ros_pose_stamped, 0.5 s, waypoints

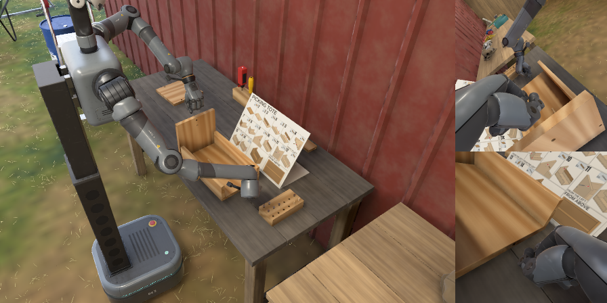R 501 -391 788, -13 20 -97, 84 54 0, 0, tips 38 63 102, 25 43 65, 6 40 65, -13 37 60. L 445 25 1039, -2 1 -100, -8 100 1, 0, tips 42 -68 101, 25 -42 70, 6 -40 72, -13 -37 69. Base. Camera -98 -1349 2048, 35 67 -66, 88 -48 -1
right_pose: {position: {x: 0.5008, y: -0.3906, z: 0.7880}, orientation: {x: -0.474, y: -0.872, z: -0.058, w: 0.105}}
right_gripper: {position: 0.0000}
right_thumb: {thumb_x: 0.0376, thumb_y: 0.0634, thumb_z: 0.1021}
right_index: {index_x: 0.0248, index_y: 0.0427, index_z: 0.0648}
right_middle: {middle_x: 0.0056, middle_y: 0.0403, middle_z: 0.0649}
right_ring: {ring_x: -0.0130, ring_y: 0.0371, ring_z: 0.0599}
left_pose: {position: {x: 0.4448, y: 0.0251, z: 1.0392}, orientation: {x: 0.042, y: -0.999, z: -0.003, w: 0.010}}
left_gripper: {position: 0.0000}
left_thumb: {thumb_x: 0.0417, thumb_y: -0.0683, thumb_z: 0.1011}
left_index: {index_x: 0.0246, index_y: -0.0420, index_z: 0.0699}
left_middle: {middle_x: 0.0056, middle_y: -0.0395, middle_z: 0.0716}
left_ring: {ring_x: -0.0127, ring_y: -0.0368, ring_z: 0.0690}
base: {forward: 0.0000, left: 0.0000, turn_left: 0.000}

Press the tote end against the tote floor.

right_pose: {position: {x: 0.5008, y: -0.3907, z: 0.7880}, orientation: {x: -0.474, y: -0.872, z: -0.058, w: 0.105}}
right_thumb: {thumb_x: 0.0371, thumb_y: 0.0644, thumb_z: 0.1018}
right_index: {index_x: 0.0247, index_y: 0.0427, index_z: 0.0643}
right_middle: {middle_x: 0.0056, middle_y: 0.0403, middle_z: 0.0648}
right_ring: {ring_x: -0.0127, ring_y: 0.0372, ring_z: 0.0598}
left_pose: {position: {x: 0.4200, y: 0.0520, z: 1.0210}, orientation: {x: 0.111, y: -0.994, z: 0.005, w: 0.020}}
left_thumb: {thumb_x: 0.0379, thumb_y: -0.0644, thumb_z: 0.1024}
left_index: {index_x: 0.0246, index_y: -0.0418, index_z: 0.0666}
left_middle: {middle_x: 0.0056, middle_y: -0.0404, middle_z: 0.0644}
left_ring: {ring_x: -0.0128, ring_y: -0.0373, ring_z: 0.0598}
